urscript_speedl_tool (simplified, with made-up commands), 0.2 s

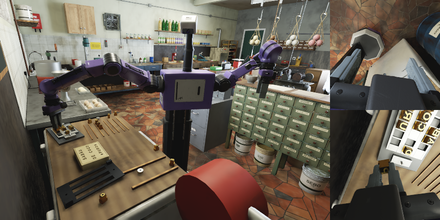R -578 438 867, 0 100 0, 26 0 97, 17. L 502 224 873, 0 100 -1, -33 -1 -94, 94. Base. Camera 562, 1 36 93, 100 -3 0

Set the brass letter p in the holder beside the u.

right: speedl(in_tool([0.134, 0.079, 0.038, -0.01, 0.03, 1.17]), a=5)
right: rq_move(255)
left: speedl(in_tool([0.000, 0.000, 0.000, 0.00, 0.00, 0.00]), a=5)
left: rq_move(0)
set_base([0.000, 0.000, 0.00])
